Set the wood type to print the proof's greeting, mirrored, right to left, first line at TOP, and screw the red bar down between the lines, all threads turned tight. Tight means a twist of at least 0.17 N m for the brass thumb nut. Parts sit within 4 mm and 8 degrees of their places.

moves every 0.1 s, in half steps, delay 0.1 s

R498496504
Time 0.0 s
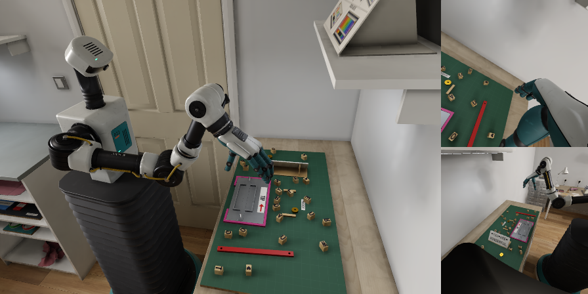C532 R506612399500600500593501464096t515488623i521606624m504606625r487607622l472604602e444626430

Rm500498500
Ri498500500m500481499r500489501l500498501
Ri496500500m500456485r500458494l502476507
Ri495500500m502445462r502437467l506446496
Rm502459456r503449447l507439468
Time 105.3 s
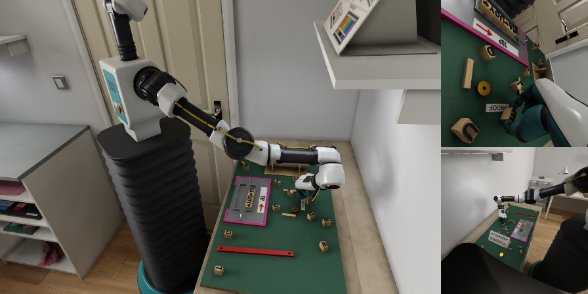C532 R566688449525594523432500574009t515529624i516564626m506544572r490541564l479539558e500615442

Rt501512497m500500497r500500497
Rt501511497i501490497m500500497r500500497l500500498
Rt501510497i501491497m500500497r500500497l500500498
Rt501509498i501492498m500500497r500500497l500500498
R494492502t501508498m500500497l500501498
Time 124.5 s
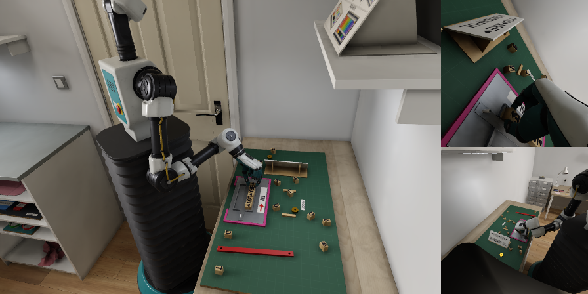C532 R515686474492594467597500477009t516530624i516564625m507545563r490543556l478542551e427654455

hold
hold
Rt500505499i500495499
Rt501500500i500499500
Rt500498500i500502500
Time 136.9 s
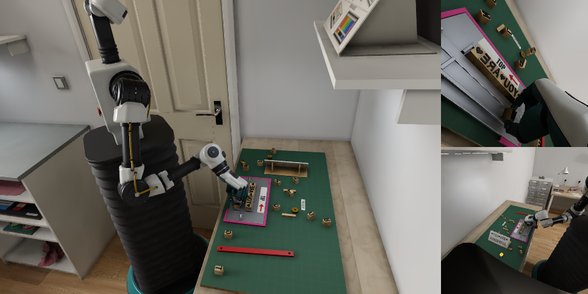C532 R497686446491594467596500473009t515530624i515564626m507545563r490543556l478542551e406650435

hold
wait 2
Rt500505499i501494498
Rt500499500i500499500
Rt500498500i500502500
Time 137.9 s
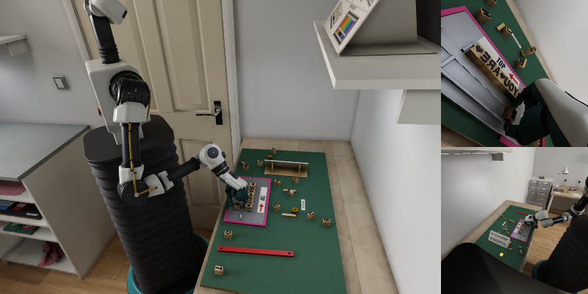C532 R497686446491594467596500473016t515526624i515568626m507545563r490543556l478542551e405650435

hold
R502494502i500502500l500500501
R500486502r500500501l500500501
R502474504
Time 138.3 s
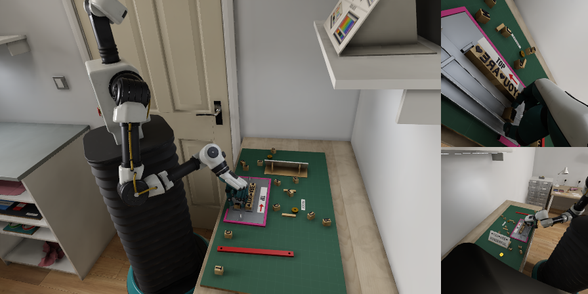C532 R497686446491594467596500473017t515525624i515570626m507544566r490542558l478541552e405650435

R502466506500498502500m500500502r500500502l500500502
R507460516500492500500i500499499m500500505r500498503
R514456529500482500500i500499500m500500506r500497504l501498503
R523448551500468500500t500499500m500500505r500498504l501498504
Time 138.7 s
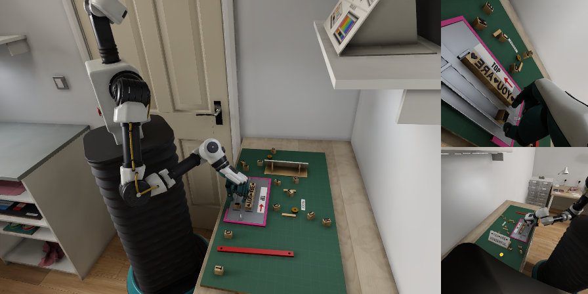C532 R498680447492594467597500476017t515525624i515570625m507544569r490541560l478541554e407650434

R534438572500452500500m500499503r500500502l501499502
R546440593500438500500m500500502r500500502l500500502
R555456613500424500500m500500502r500500502l500500502
R562476626500416500500r500500502
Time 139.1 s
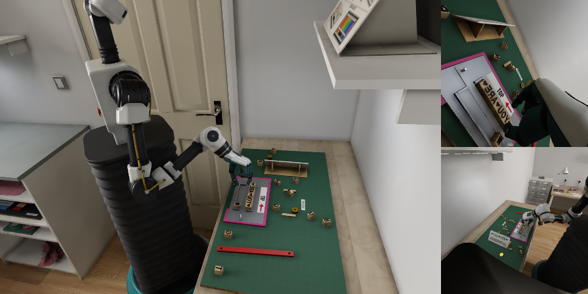C532 R505669461503594466600500509017t515524624i515570626m507543573r490539564l478539558e412654443

R566488632500410500500
R568496632500408500500r500501501
R568500632500408500500
R568500634502406500500
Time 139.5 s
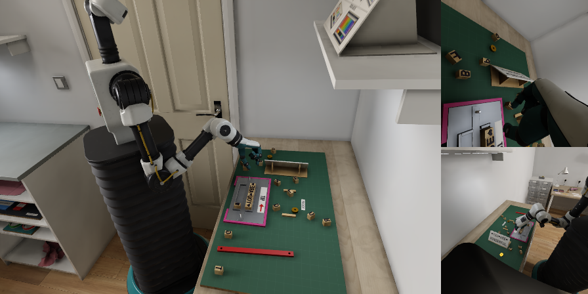C532 R518667486521594473577501563017t515524624i515570626m507543574r490540566l478539559e422656459

R566500630502408500500
R568500630502406500500
R568500630502408502500
R566504626502412502500
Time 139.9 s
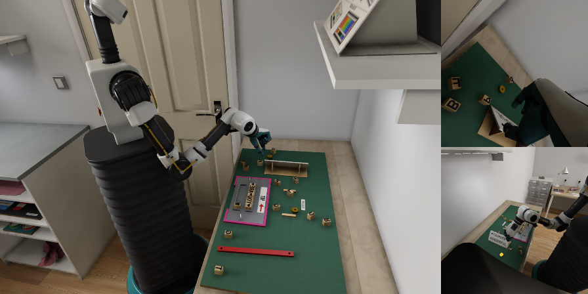C532 R532667512533594491527500596017t515524624i515570626m507543574r490540566l478539559e440653470

R561510614502418500500
R552522599500428500500
R541536578500444500500
R530550562500456502500
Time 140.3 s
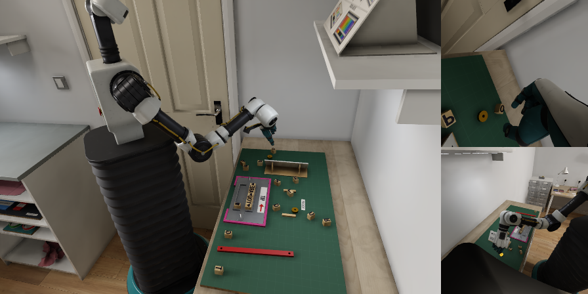C532 R544670534533594508475500597017t515524624i515570626m507543574r490540566l478539559e461641483

R521550543500468500500
R514542527500478500500
R505524514
hold
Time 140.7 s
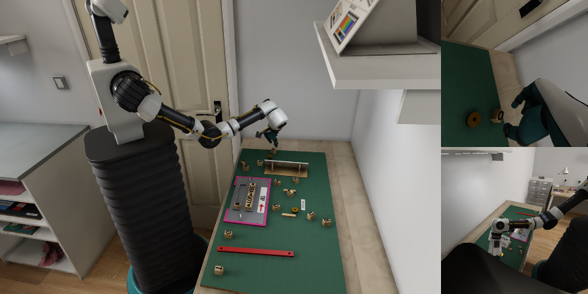C532 R548679542530594515456500590017t515524624i515570626m507543574r490540566l478539559e471631491

R496498502502500498500
hold
R496498500500500500500
R498496500
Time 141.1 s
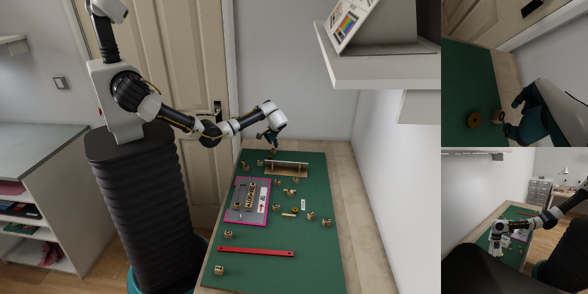C532 R548680543530594516456499590017t515524624i515570626m507543574r490540566l478539559e472630491

hold
R498496500
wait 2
R496496496
hold
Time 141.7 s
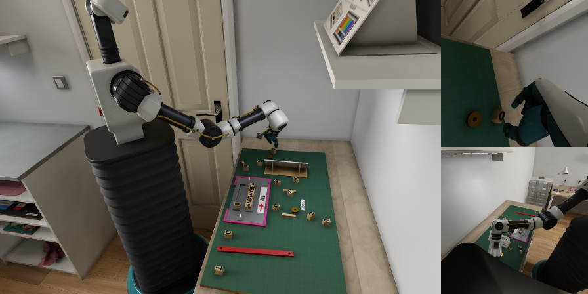C532 R548680543530594515456499590017t515524624i515570626m507543574r490540566l478539559e472630491

hold
hold
R498504502
R498512502500500498500
R498524502
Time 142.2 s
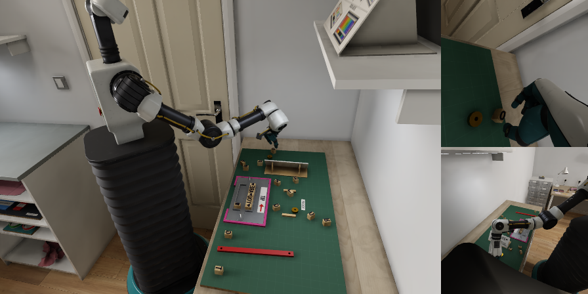C532 R548680542530594515456499590017t515524624i515570626m507543574r490540566l478539559e472630491

R498530502
R498528502
R496520502
R496510500
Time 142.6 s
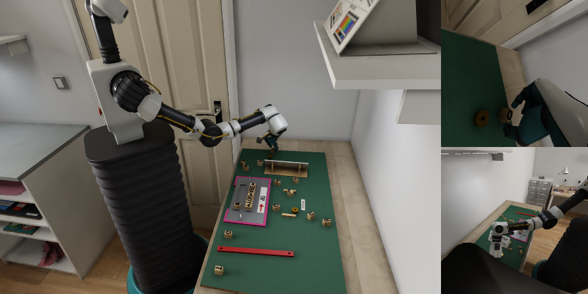C532 R548686542530594515456500590017t515524624i515570626m507543574r490540566l478539559e472629491

hold
hold
hold
Rt500504501i500494500
hold
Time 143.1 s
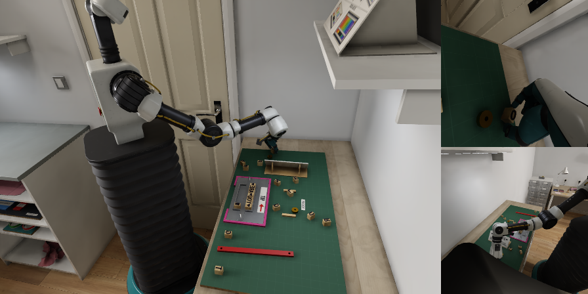C532 R548688542531594515456500590017t515524624i515570626m507543574r490540566l478539559e472629491

Rt500504500i500494499
hold
Rt500506498i500493498m500500499r500500499
Rt501511497i501490497m500500497r500500497l501500497
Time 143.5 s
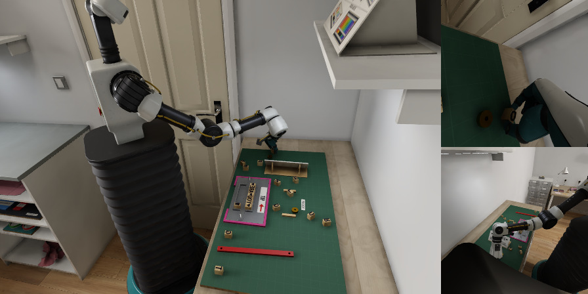C532 R548688542531594515456500590011t515527625i515564625m507543574r490540566l478539559e472629491

Rt501512497i502488497
Rm500500497r500500497
Rm500500497r500500497l501501498
Rm500500497l501501498
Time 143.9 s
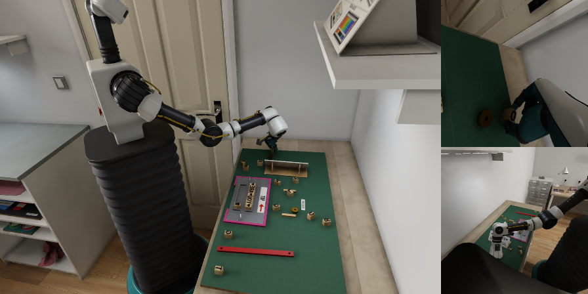C532 R548688542531594515456500590009t515529624i516563625m507544571r490540562l479539556e472629491

Rt501512497m500500497r500500497l500500498
Rm500500497r500500497l500500498
hold
Rm500500497r500501498l500501498
R496490502
R496476502
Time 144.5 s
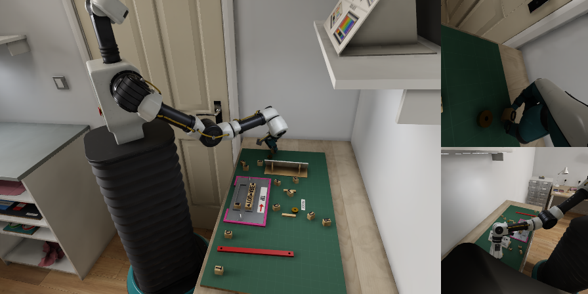C532 R548688542531594515456500590009t515529624i516563625m507544566r491540558l479540553e472629491

R496462500500502498500m500501498r499501498l500501499
R496452496500504498500
R489448487500512500500
R478444469500524500500r500502499
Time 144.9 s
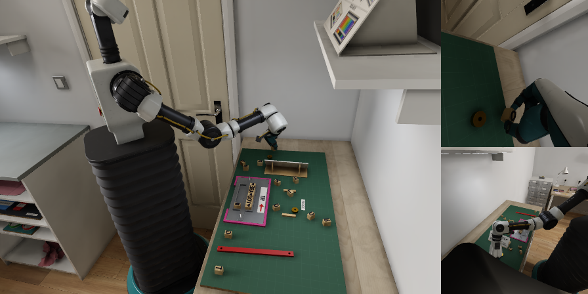C532 R548682542531594515457500590010t515529624i516563625m507545563r490542556l478542551e471631491

R467442450500536500500
R458442434500546500500
R453444425500554500500
R444456407500570500500
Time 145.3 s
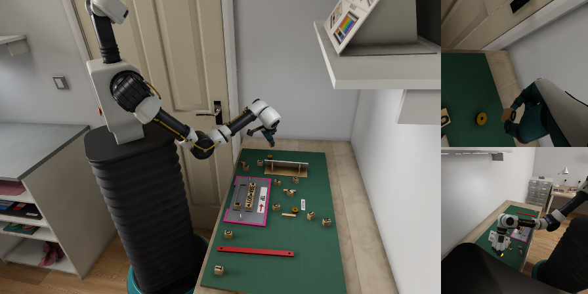C532 R543672534534594508477500597010t515529624i516563625m507545563r490543556l478542551e461641484

R433472388500584500500
R424486372500594500500
R422492367500598500500
R424496366500600500500
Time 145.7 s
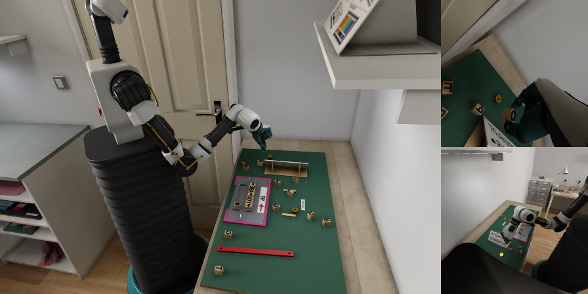C532 R531666512533594491528500596010t515529624i516563625m507545563r490543556l478542551e442652472

R426498364500600500500
R426498364498600500500
R428498364498600500500
R430502368498598500500
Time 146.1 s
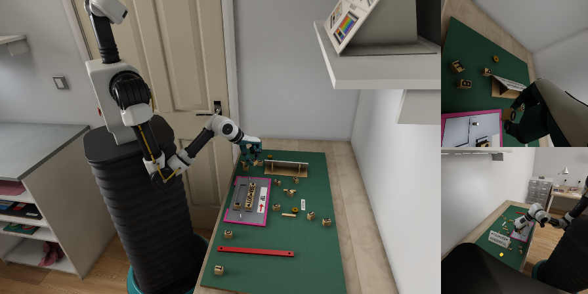C532 R516666485521594473581499559010t515529624i516563625m507545563r490543556l478542551e422657462

R434508370498594500500
R443526385498582500500
R454548407498568500500
R466560434498548502500
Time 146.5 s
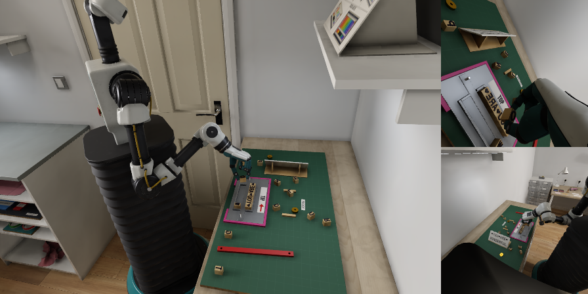C532 R503668461502594467600499502010t515529624i516563625m507545563r490543556l478542551e412655447

R477556457498532502500
R491534481498516500500
R498514494
hold
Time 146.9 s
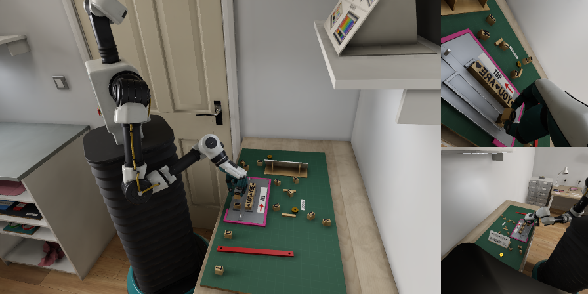C532 R498678450493594467597499477010t515529624i516563625m507545563r490543556l478542551e407652439

hold
hold
hold
R502498506
R502500506
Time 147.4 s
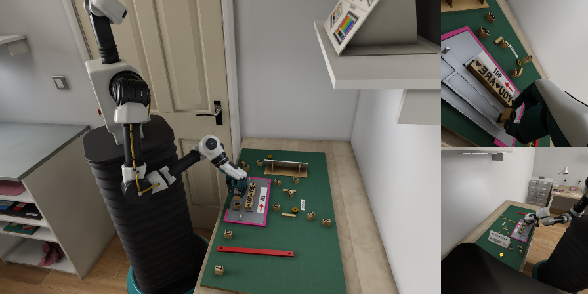C532 R498678450493594467597499477010t515529624i516563625m507545563r490543556l478542551e407652439

hold
hold
hold
R502498502500500502500
R504500500
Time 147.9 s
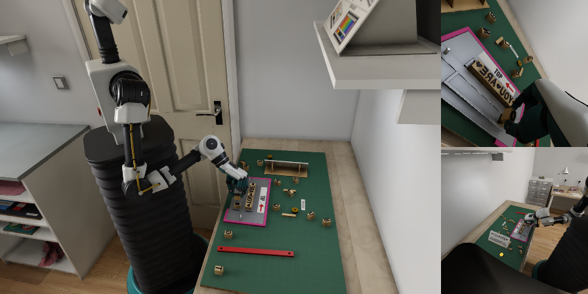C532 R498679451493594467597499477010t515529624i516563625m507545563r490543556l478542551e407652440

R504502500498500502500
R502504500
R502510502
R500518500
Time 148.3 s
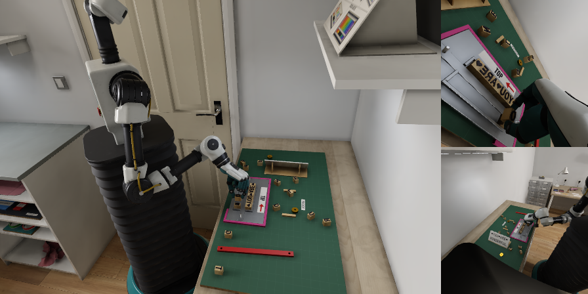C532 R499680450492594466597500477010t515529624i516563625m507545563r490543556l478542551e408652440

R500524500
R500524500
R500518502
R498510502
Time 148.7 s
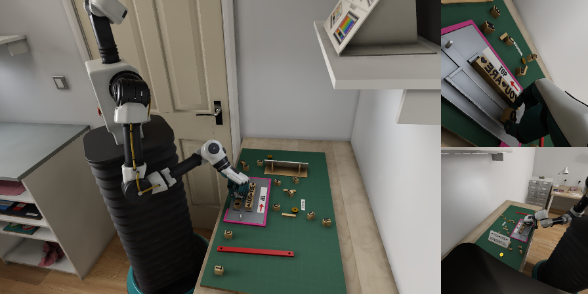C532 R499684450492594466597500477010t515529624i516563625m507545563r490543556l478542551e407652440

R496504502
R494500502
R494502502
R496502502
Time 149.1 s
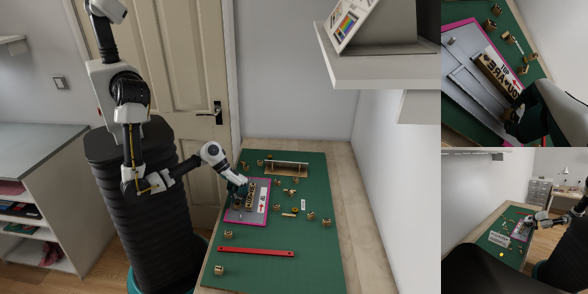C532 R498685450492594466597500477010t515529624i516563625m507545563r490543556l478542551e406652440

R498504500t502510498
hold
hold
hold
Rt501505499i501494499
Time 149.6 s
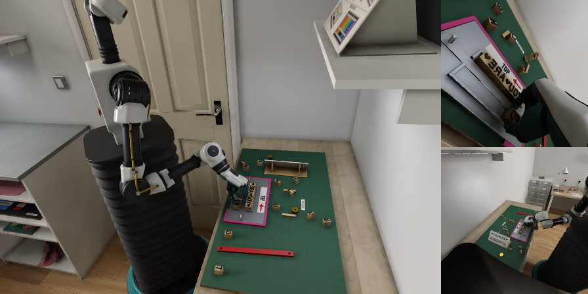C532 R498686449492594466597500477009t516530624i516564625m507545563r490543556l478542551e405652440

Rt500499500i500499500
Rt500498500i500502500
Rt500496500i500504500
Rt500496500i500504500
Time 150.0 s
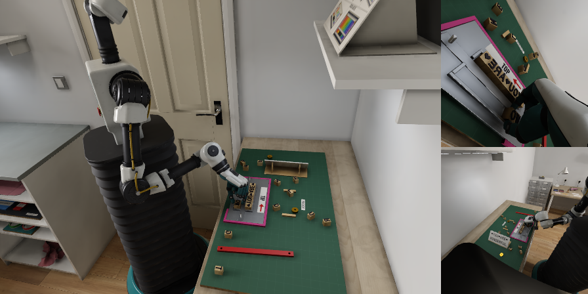C532 R498686449492594466597500477012t516528624i515566626m507545563r490543556l478542551e405652440

hold
Rm500499504r500498504l500498502
Rm500499507r500499503l501498503
Rr500499503
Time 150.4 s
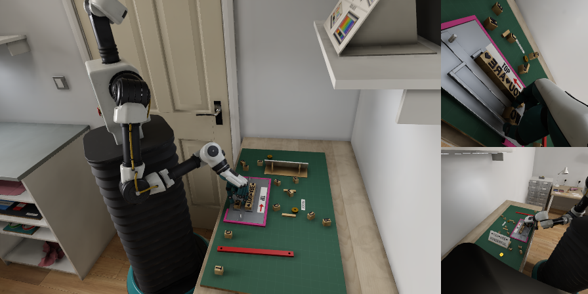C532 R498686449492594466597500477017t516525624i515569626m507544565r490542558l478541552e405652440

Rr500500502l501499502
R502492502
R502484502r500500502l500500501
R504476504r500500502l500500501
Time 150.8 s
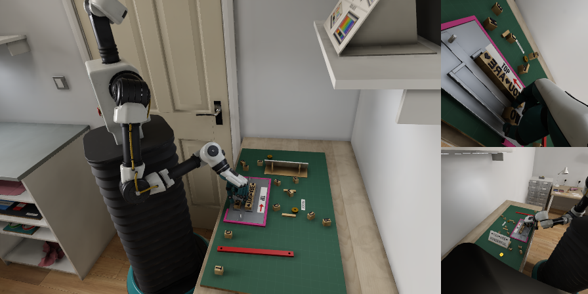C532 R498686449492594466597500477017t516524624i515569626m507544570r490542560l479539555e405652440

R504470506500502500500m499500502l500500503
R519470515500508500500r500500502
R542476527498518500500m500500502r500500502l500500503
R573486548498530502500m500500502r500500502
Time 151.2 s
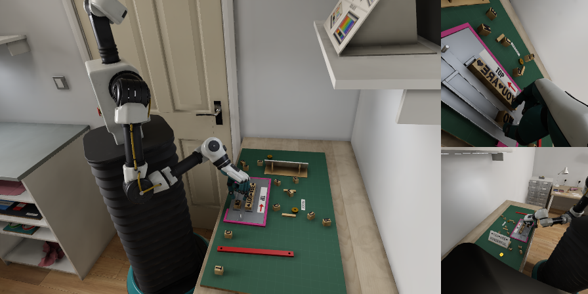C532 R500681451491594467596500474017t516524624i516570626m506543571r490542563l479539558e408653441

R598494568500540502500t499500500m500500502r500500502
R615496579500546500500m500500502
R619498581500548500500r500499501
R615498575500546498500
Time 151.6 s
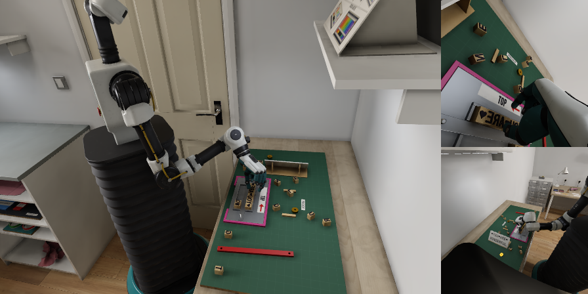C532 R518680463482594470586501449017t515524624i516570626m506543574r490542565l478539559e429656463

R604498570500544498500r500499501
R592496560500540498500
R571496548500530500500
R548496533500520500500
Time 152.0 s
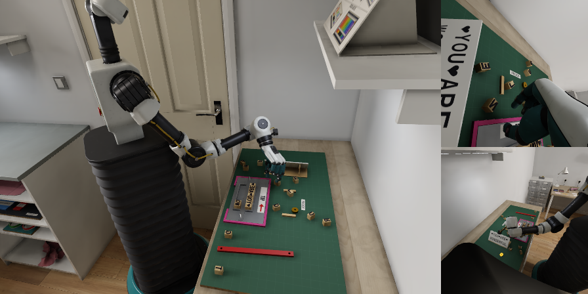C532 R538680476474594476568500427017t515524624i516570626m506543574r490540566l478539559e454646481

R521498517
R504496506502504498500
R496498500
hold
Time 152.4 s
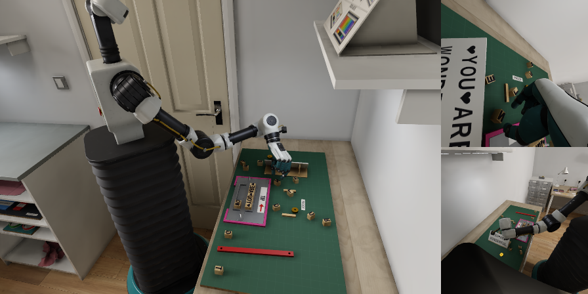C532 R542680479473594478563500422017t515524624i516570626m506543574r490540566l478539559e463639486

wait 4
R496496500
hold
hold
hold
R496504500
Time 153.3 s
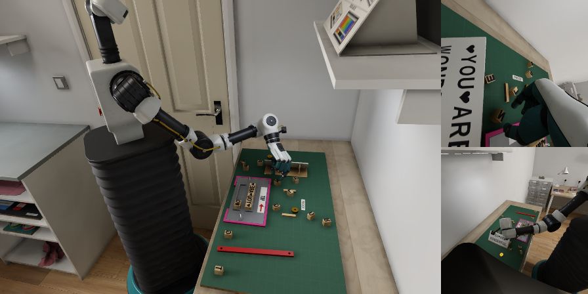C532 R542680479473594479563500422017t515524624i516570626m506543574r490540566l478539559e462640486

R496514502498500498500
R496524502
R498528502
R498526502
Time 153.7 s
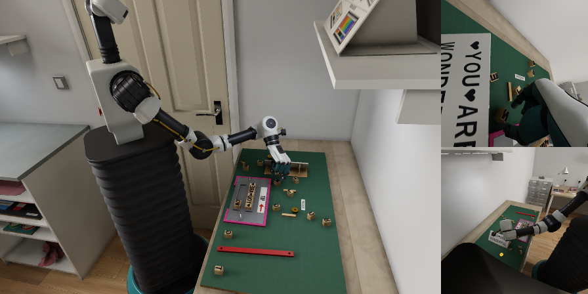C532 R542684479474594478563499422017t515524624i516570626m506543574r490540566l478539559e462640486

R498522502
hold
R498502500
hold
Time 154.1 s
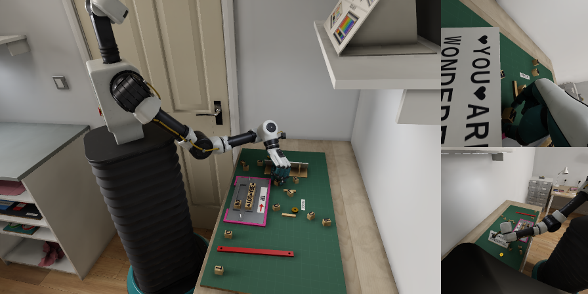C532 R542688479474594478563499422017t515524624i516570626m506543574r490540566l478539559e462640487

hold
Rt500505500i499493500
hold
Rt500505500i500494499
Ri501495498
Rt501507498i502492497m500500499r500500499l501500499
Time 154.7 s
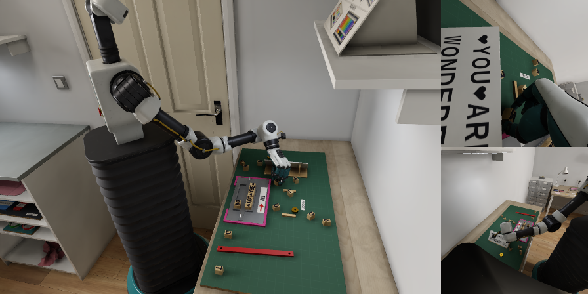C532 R542688479474594478563499422011t515528625i515564626m507543574r490540566l478539559e462640486

Rt501511497i502488497m500500497r500500497l501500497
Rt501512496
Rm500500497r500500497
Rm500500497r500500497l500500498
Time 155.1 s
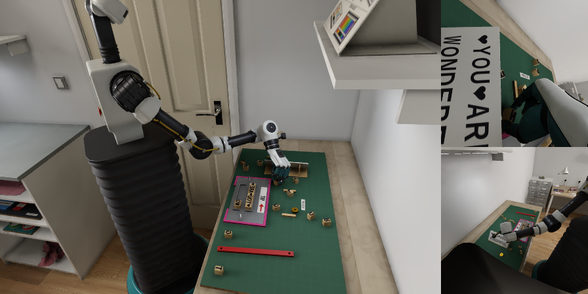C532 R542688479474594478563499422010t515529624i516563625m507544572r490540563l479539557e462640486

Rm500500497l501501498
Rm500500497r500500497l501501498
Rm500500497r500500497l500501498
R496490502
R496476502t502511498m500500497r499501497l500500498
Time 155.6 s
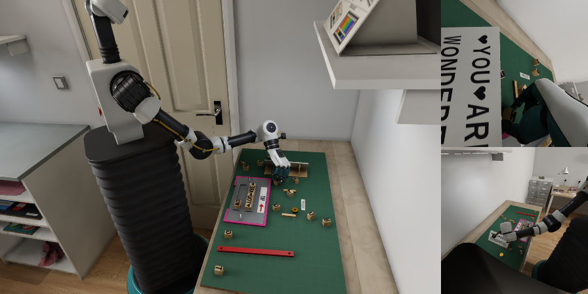C532 R542688479474594478563499422009t515529624i516563626m507544567r491540559l479540554e462640486

R494462500
R490452495502498500500m500500497l500501498
R469456484500488500500
R440470468500476500500t501509497i501490497m500501498r500502499
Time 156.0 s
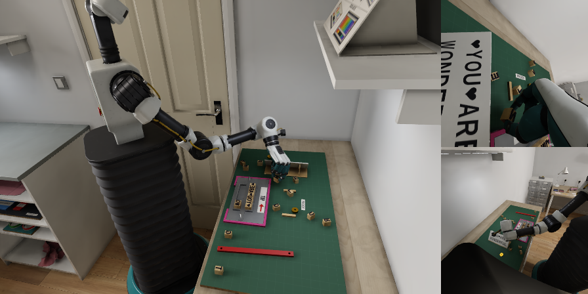C532 R541682479474594478564500423009t515529624i516563626m507544564r490541557l479541552e461641486

R413486455500466500500i501491497
R394492442500458500500t501508498
R386494437500454500500t501510498
R380494433500450500500t501511497i501489497
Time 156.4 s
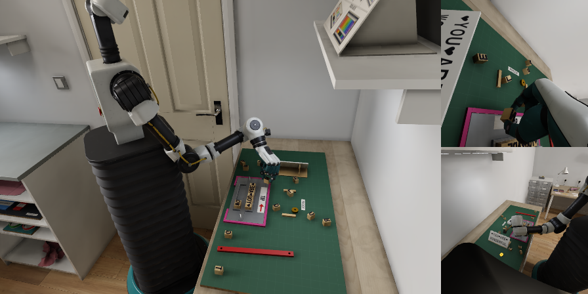C532 R528679471479594474578500437010t515528624i515563625m507545562r490543556l478541551e444651476

R374494432500448500500t501512497
R386494441500454500500
R411494455500464502500t501511497i502489497
R448496475500478502500
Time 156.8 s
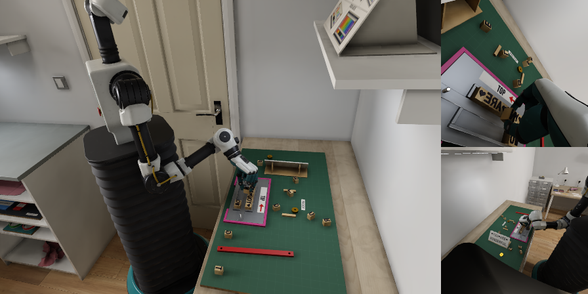C532 R505679458489594468594500466010t515529624i515563625m507545562r490543556l478541551e416656455

R479498491
hold
R502498504
hold
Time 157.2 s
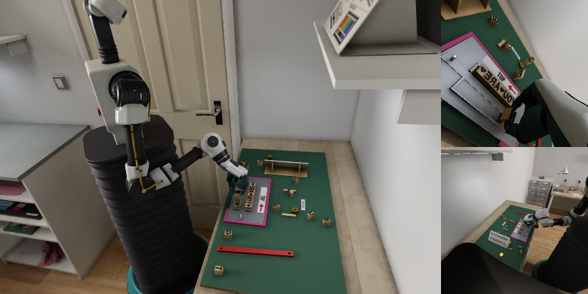C532 R499678454492594468597500476010t515529624i516563626m507545562r490543556l478541551e408654447

hold
R502510500498498500500
R502524498498496498500
R502532498
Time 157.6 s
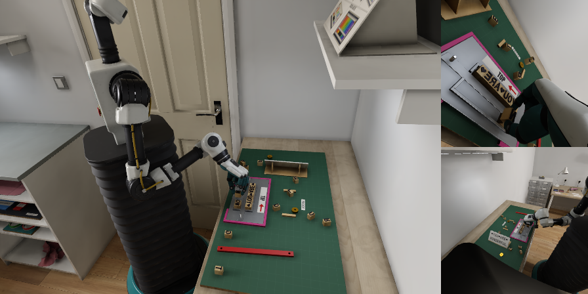C532 R499679454491594467597500476010t515529624i516563626m507545562r490543556l478541551e408654447

R500528500
R502518502
R500510502
R496504502
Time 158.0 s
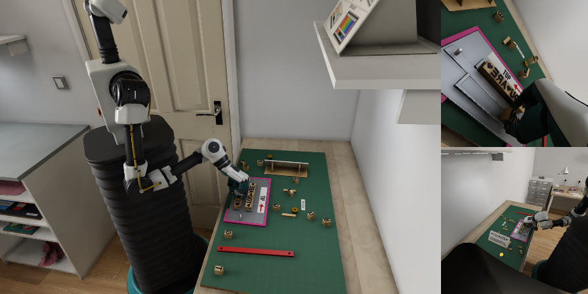C532 R499685453492594467597500477010t515529624i516563626m507545562r490543556l478541551e406654446

R492500502
R494502502
R496504502
R496504500
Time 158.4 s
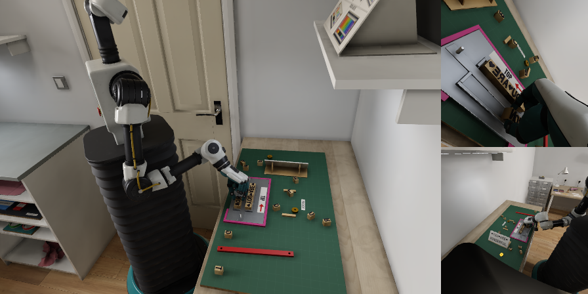C532 R499685453493594467597499477009t516530624i516564626m507545562r490543556l478541551e405654446

R496500498
hold
hold
hold
